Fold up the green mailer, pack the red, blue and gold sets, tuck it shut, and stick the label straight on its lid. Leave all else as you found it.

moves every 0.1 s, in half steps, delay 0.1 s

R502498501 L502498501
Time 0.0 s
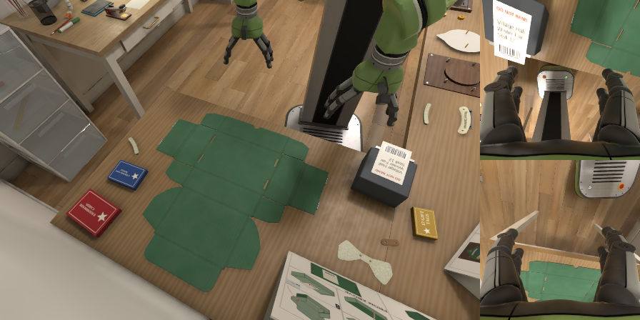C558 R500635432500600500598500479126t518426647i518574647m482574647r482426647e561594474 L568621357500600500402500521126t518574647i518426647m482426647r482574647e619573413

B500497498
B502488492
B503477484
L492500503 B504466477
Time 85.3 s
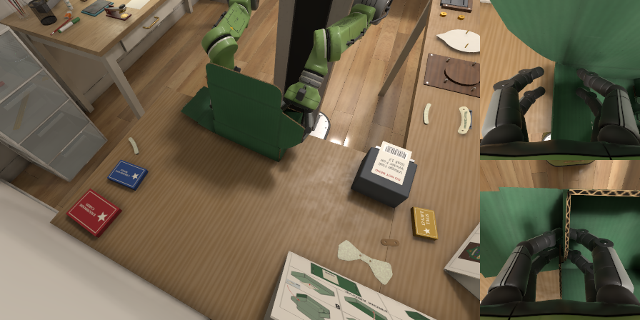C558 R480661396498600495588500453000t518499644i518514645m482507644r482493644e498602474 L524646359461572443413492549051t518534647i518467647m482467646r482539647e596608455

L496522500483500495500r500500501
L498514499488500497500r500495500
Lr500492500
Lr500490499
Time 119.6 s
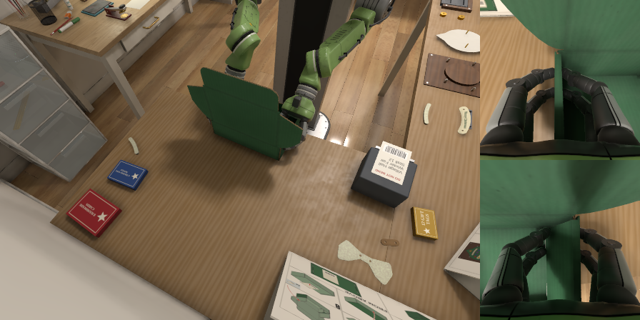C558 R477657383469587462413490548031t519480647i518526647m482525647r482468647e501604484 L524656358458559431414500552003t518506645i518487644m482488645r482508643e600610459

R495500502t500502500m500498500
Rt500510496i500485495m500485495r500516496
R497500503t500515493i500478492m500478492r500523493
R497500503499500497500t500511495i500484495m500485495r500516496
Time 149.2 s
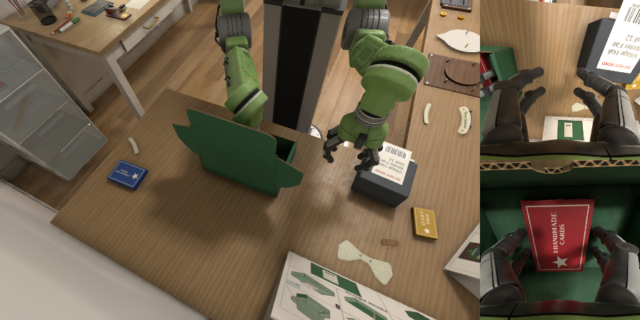C558 R498661348500600500591500458103t519440646i518559647m482561646r482440647e490605424 L559635333500600500592500461050t518533647i518467647m482467647r482532646e574597405

R499456502
R501420503
R501420503
R501458503
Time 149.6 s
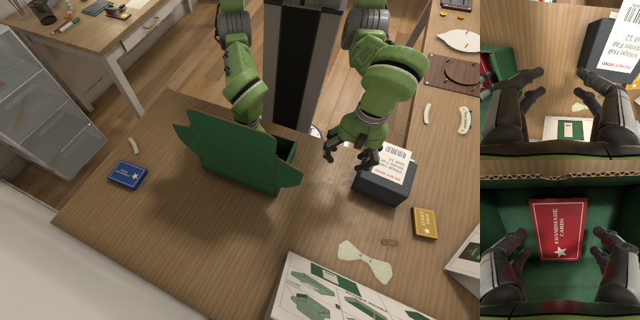C558 R498651348500600500591500458103t519440646i518559647m482560647r482440647e491603424 L559635333500600500592500461050t518533647i518467647m482467647r482532646e574597405

hold
hold
hold
hold
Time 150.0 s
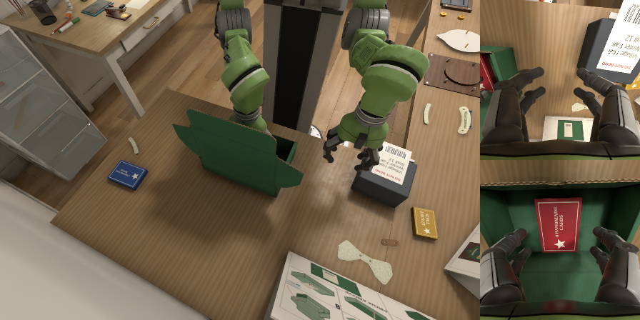C558 R498646348500600500591500458103t519440646i518559647m482560647r482440647e491602422 L559635333500600500592500461050t518533647i518467647m482467647r482532646e574597405

R497498503
R496500505
hold
hold
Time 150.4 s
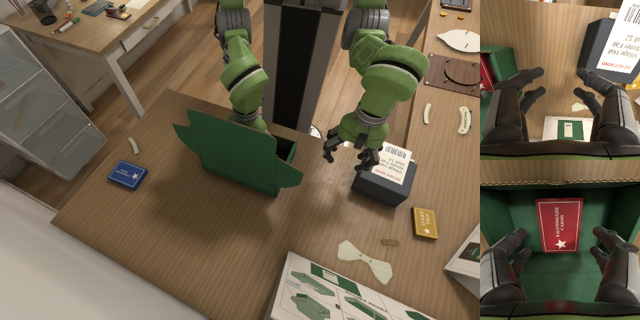C558 R498646348500600500591500458103t519440646i518559647m482560647r482440647e491602423 L559635333500600500592500461050t518533647i518467647m482467647r482532646e574597405

R499498502
hold
R499486502t500504500i500497500m500495500r500504500
R499462502t500503501i500495501m500495501r500505501
R480456516t500501500i500499500m500499500r500501500
R440474544t499500500i500498500m500498500r500502500
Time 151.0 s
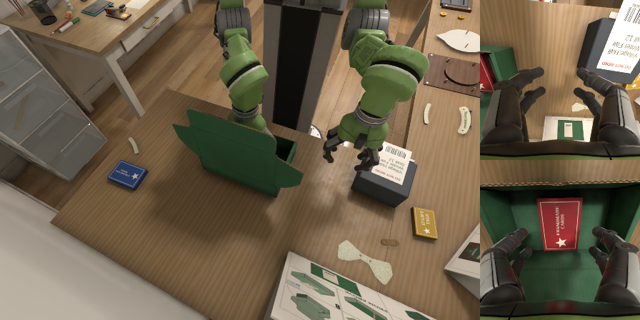C558 R498643348500600500591500458099t519443647i518557647m482557647r482443647e490600422 L559635333500600500592500461050t518533647i518467647m482467647r482532646e574597405

R408492564500496500500t500505500i500492500m500491500r500508500
R395500569500486500500t499500500i500501500m500501500r500499500
R394500566502474501500t500505500i500494500m500494500r500506500
R397500561502460501500t500499500i500504500m500504500r500496500
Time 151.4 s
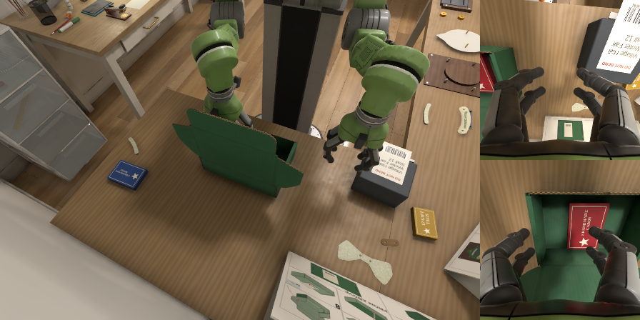C558 R481639359500600499593500462091t518445647i518552647m482552647r482448647e485601433 L559635333500600500592500461050t518533647i518467647m482467647r482532646e574597405

R401500550501448503500i500502499r500498499
R408502539500444504500
R411500526500442504500
R410500508501442503500
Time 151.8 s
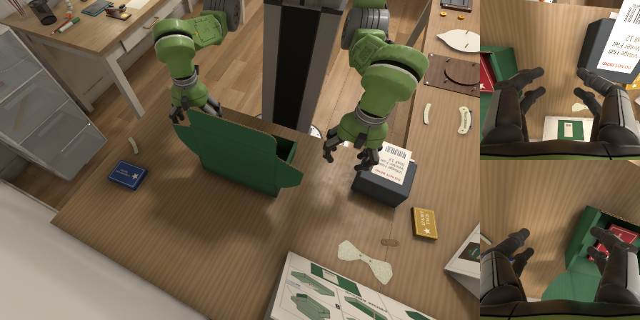C558 R460639370500600499600500497095t518445647i518555647m482555647r482445647e481600441 L559635333500600500592500461050t518533647i518467647m482467647r482532646e574597405

R410502486501442503500
R410502462498442504500
R408502444498442504500
R407500433498442504500
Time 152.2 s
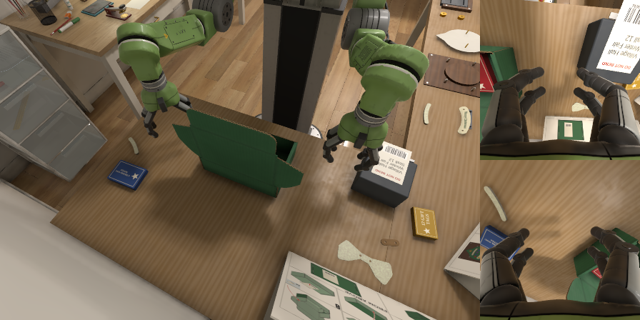C558 R440640367499600499592501540095t518445647i518556646m482556647r482444646e474596435 L559635333500600500592500461050t518533647i518467647m482467647r482532646e574597405

R406500428497442503500
R407500427497442503500
R407500427497442503500
R407498427497442503500
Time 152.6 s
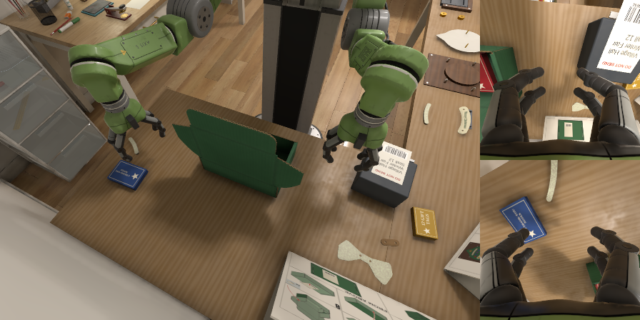C558 R420641352499600499566501575095t518445647i518556646m482556647r482444646e461587418 L559635333500600500592500461050t518533647i518467647m482467647r482532646e574597405

R425498441494454504500
R463496469494476504500
hold
hold
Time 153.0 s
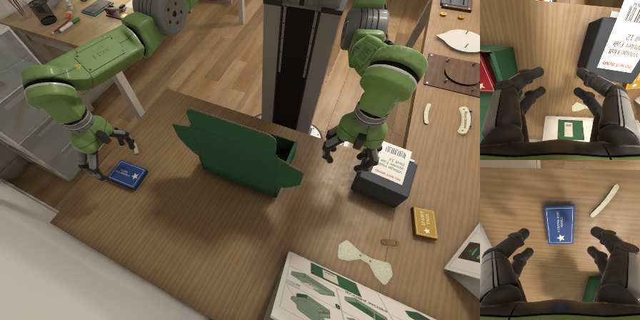C558 R405641340500600498539502592096t518445647i518556646m482556647r482444646e449576405 L559635333500600500592500461050t518533647i518467647m482467647r482532646e574597405

hold
hold
R500500500
R501500498
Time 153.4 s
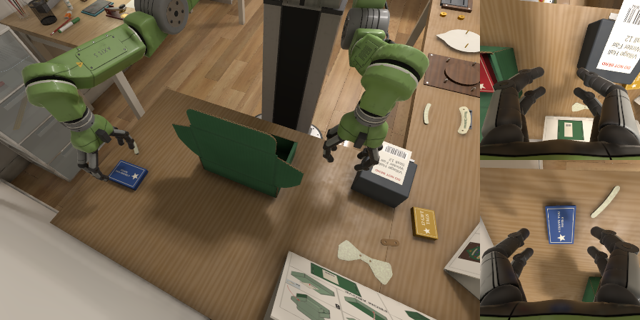C558 R405641340498600497538504592096t518445647i518556646m482556647r482444646e450577406 L559635333500600500592500461050t518533647i518467647m482467647r482532646e574597405

R503500499
hold
R501498503500500500500
R501498503
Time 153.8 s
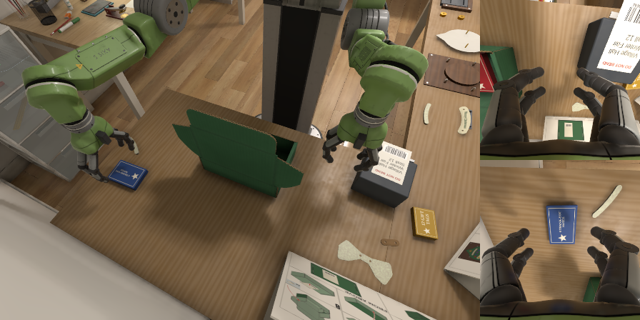C558 R405641339498600497538504592096t518445647i518556646m482556647r482444646e450577406 L559635333500600500592500461050t518533647i518467647m482467647r482532646e574597405

R502502501t500503499i500497500m500499499r500503500
R503532499t500509499i500491500m500494499r500509500
R503568499t500512500i500487500m500489500r500513500
R502580501i500487500m500488500r500513500
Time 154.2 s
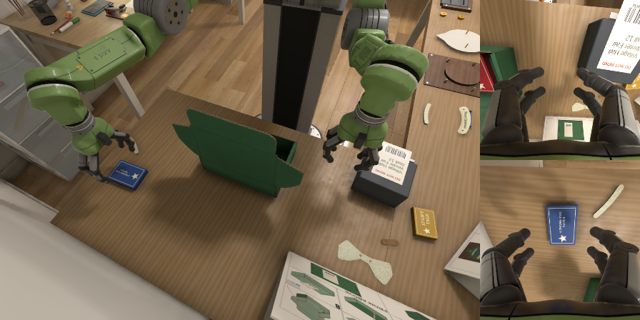C558 R405644339499600497538504592089t518448646i518553646m482554647r482447646e449577405 L559635333500600500592500461050t518533647i518467647m482467647r482532646e574597405

R502574501t500506500i500487500m500487500r500513500
R502556501t500503500i500495500m500488500r500505500
R501536503t500504500i500495500m500495500r500505500
R502526505t500504500i500495501m500501500r500504500
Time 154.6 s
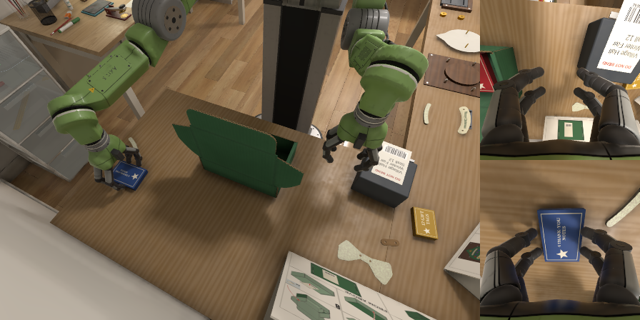C558 R405659339499600497538503592067t518458646i518540646m482542646r482461646e448578403 L559635333500600500592500461050t518533647i518467647m482467647r482532646e574597405

Rt500501500i500499500m500501500r500501500
Rt500504500i500494500m500493500r500508500
Rt500508499i500485498m500483498r500514498
Rt500512498i500479497m500477497r500519497 L501498503
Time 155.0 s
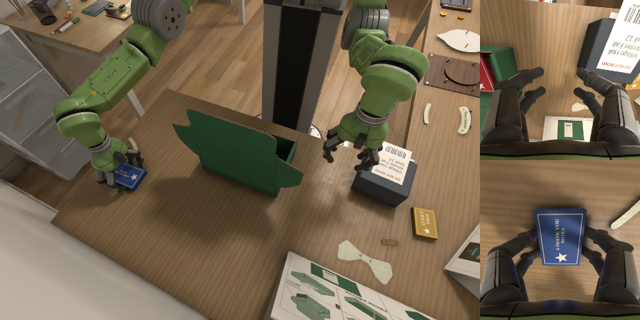C558 R405662339499600497538503592067t518459647i518542646m482543646r482459646e448578402 L559635333500600500592500461050t518533647i518467647m482467647r482532646e574597405

Rm500479497
R501504503i500481498m500481498
R501502503
R501486503
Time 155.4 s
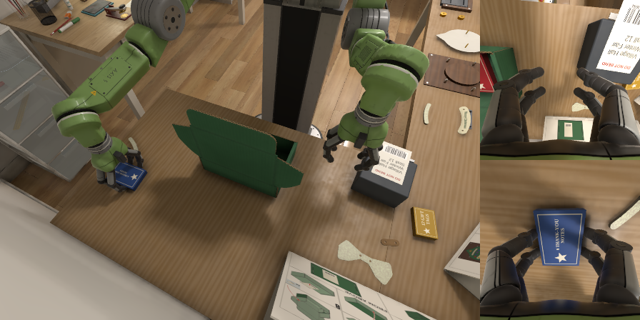C558 R405662339499600497538503592064t518460646i518540646m482540646r482460646e448579402 L559635333500600500592500461050t518533647i518467647m482467647r482532646e574597405

R499466502
R500438500
R503418503
R503414503
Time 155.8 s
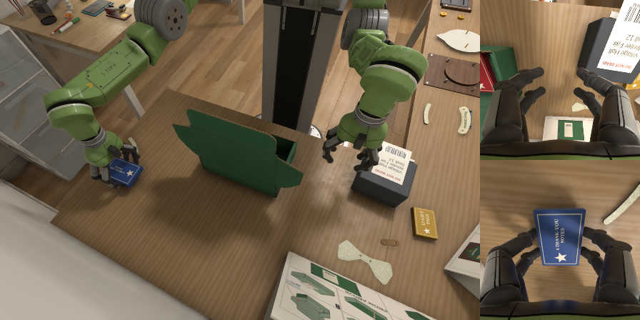C558 R405653339498600496538504592064t518460646i518540646m482540646r482460646e449580404 L559635333500600500592500461050t518533647i518467647m482467647r482532646e574597405

R502424501e497468497 Le499502497
R502452501
hold
hold
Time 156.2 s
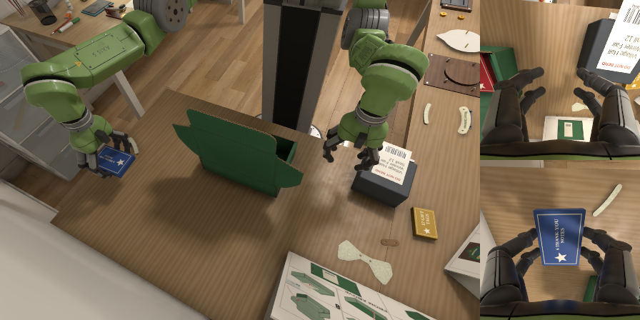C558 R405640339498600496538504592064t518460646i518540646m482540646r482460646e450576405 L559635333500600500592500461050t518533647i518467647m482467647r482532646e574597405

hold
hold
R501496503
R519496517500512500500
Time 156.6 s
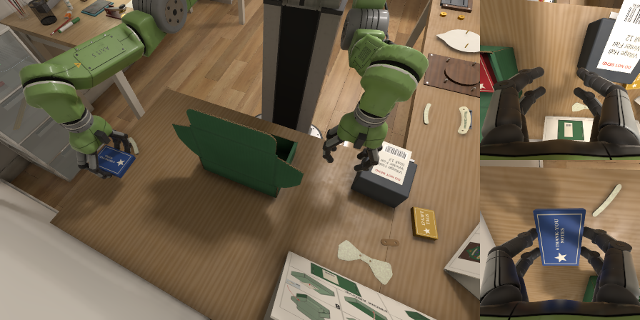C558 R405640339498600497538504592064t518460646i518540646m482540646r482460646e449575405 L559635333500600500592500461050t518533647i518467647m482467647r482532646e574597405

R556498547501534498500
R585500570501550498500
R595498579501558498500
R597496579503560499500
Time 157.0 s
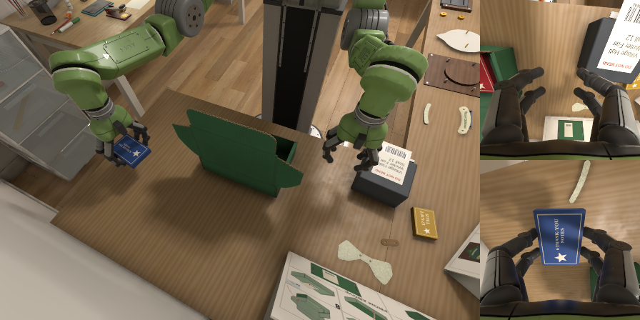C558 R417640349498600496562504578064t518460646i518540646m482540646r482460646e458584415 L559635333500600500592500461050t518533647i518467647m482467647r482532646e574597405

R595498579503558497500
R593500573503558497500
R593502567503558497500
R593500552503558497500
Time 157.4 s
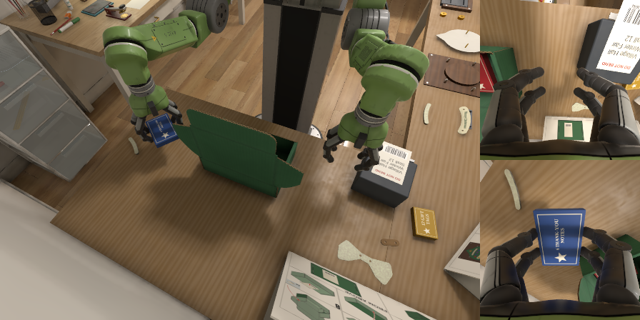C558 R438639366497600497590504544064t518460646i518540646m482540646r482460646e472594432 L559635333500600500592500461050t518533647i518467647m482467647r482532646e574597405

R591500531502558494500
R589500511502558496500
R588500491503558497500
R591500473503556497500
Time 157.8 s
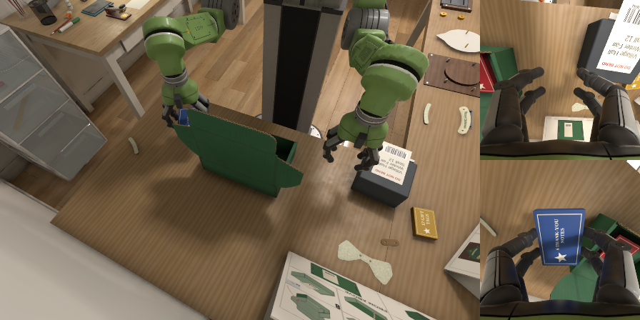C558 R457639371498600499600502502064t518460646i518540646m482540646r482460646e480599442 L559635333500600500592500461050t518533647i518467647m482467647r482532646e574597405

R596500458502556496500
R600500448499548497500
R603498441499536497500
R602498437499522497500
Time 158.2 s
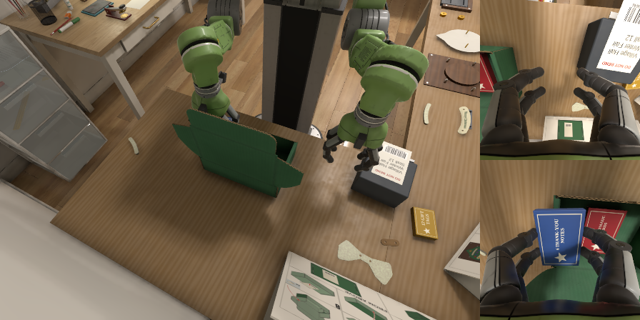C558 R478640361499600500593501464064t518460646i518540646m482540646r482460646e484600435 L559635333500600500592500461050t518533647i518467647m482467647r482532646e574597405

R602498432499510497500
R581522445
R541572474
R510594496
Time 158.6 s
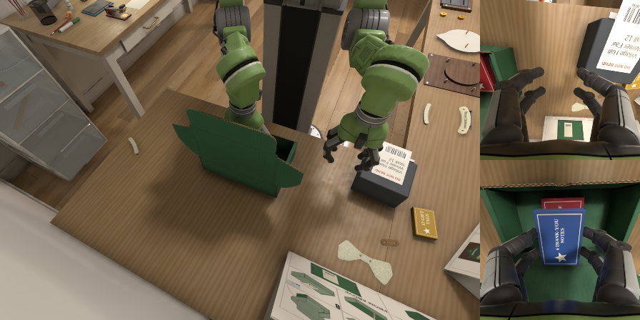C558 R497644348499600501591501458064t518460646i518540646m482540646r482460646e490600422 L560635333500600500592500461050t518533647i518467647m482467647r482532646e574597405

R500566504
R498530504
R497514503
R499506502
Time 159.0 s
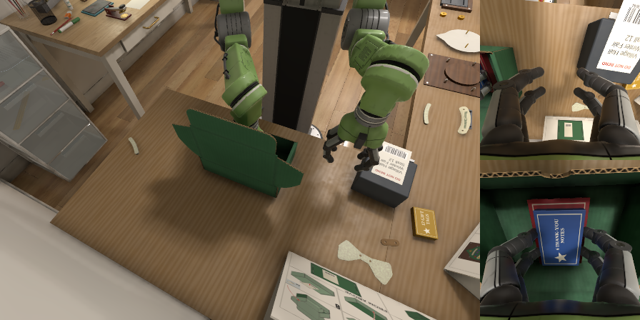C558 R498656348500600501591500458064t518460646i518540646m482540646r482460646e490604424 L559635333500600500592500461050t518533647i518467647m482467647r482532646e574597405

R499504502
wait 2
Rt500508499i500485498m500485498r500515498
Rt500503500i500494500m500494500r500506500
Rt500499500i500501500m500501500r500499500
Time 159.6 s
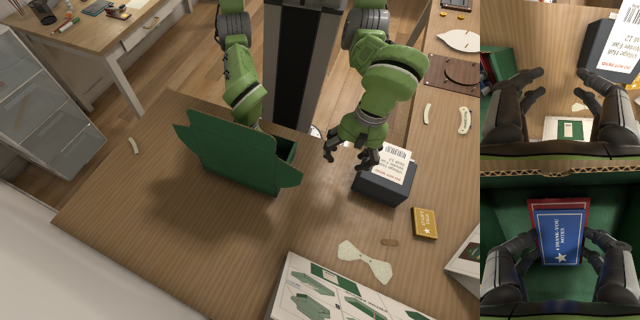C558 R498656348500600500591500458064t518460646i518540646m482540646r482460646e490605424 L560635333500600500592500461050t518533647i518467647m482467647r482532646e574597405

Rt500499500i500501500m500501500r500499500
Rt500498500i500502500m500502500r500499500
Rt500498500i500502500m500502500r500498500
Rt500495500i500505500m500505500r500495500
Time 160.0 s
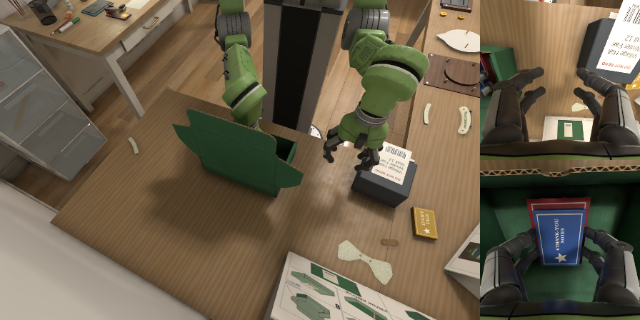C558 R498657348500600500591500458069t518458646i518542646m482542646r482458646e490605424 L560635333500600500592500461050t518533647i518467647m482467647r482532646e574597405

Rt500493500i500508500m500509500r500492500
Rt500495500m500509500r500491500
Ri500503500m500505500r500495500
Rm500501500r500499500
